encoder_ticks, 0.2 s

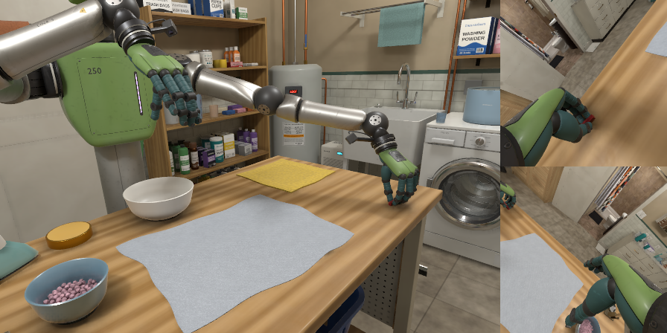R joints 88 22 -67 101 60 -91 54, 558 0 304, 0 0 -100, 95 30 0, 96, tips 15 -12 123, 21 106 124, 4 106 125, -13 107 122, -28 104 102. L joints 66 34 -20 13 62 -55 -53, 705 549 19, 2 0 -100, -98 20 -2, 5, tips 16 -34 124, 21 -55 125, 4 -53 125, -12 -50 122, -27 -51 109. Camera 1137 -222 390, -79 54 -31, 57 82 -4
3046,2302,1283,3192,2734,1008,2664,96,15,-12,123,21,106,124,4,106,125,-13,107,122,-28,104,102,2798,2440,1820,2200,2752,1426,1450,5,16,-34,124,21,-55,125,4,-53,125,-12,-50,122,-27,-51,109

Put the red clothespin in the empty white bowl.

3046,2302,1283,3192,2734,1007,2665,96,15,-12,123,21,106,124,4,106,125,-13,107,122,-28,104,102,2745,2470,1817,2333,2742,1383,1534,0,16,-48,120,21,-47,122,4,-49,123,-12,-48,121,-28,-52,109
